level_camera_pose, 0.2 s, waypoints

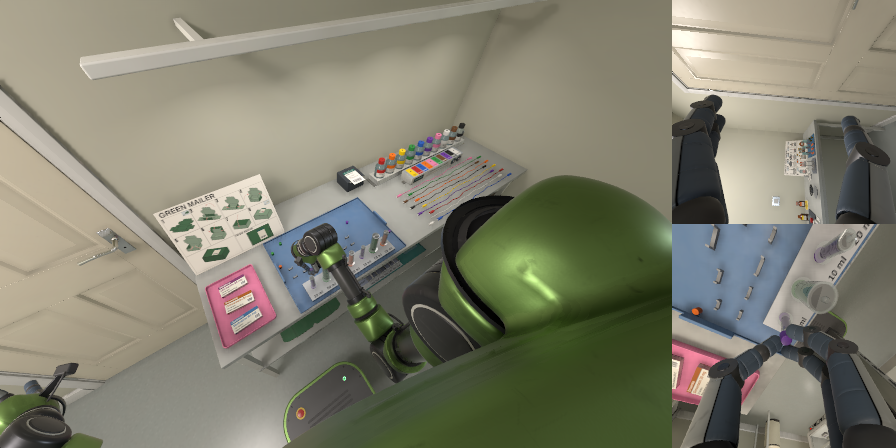R -95 748 380, 6 100 -2, 93 -7 -36, 0, tips 0 -10 144, 12 11 147, -12 4 144. L -642 511 24, -92 0 39, 0 100 0, 126, tips 0 75 145, 12 -74 147, -12 -74 147. Base. Head -33 52. Camera 899, 0 78 62, 100 0 0
R476687345506600498593493464000t500500500i500500500m500500500 L340628256408500539500600500126t500500500i500500500m500500500 B500500500 E500500

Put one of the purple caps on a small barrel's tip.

R477688341506600498593493464000t500505498i500491496
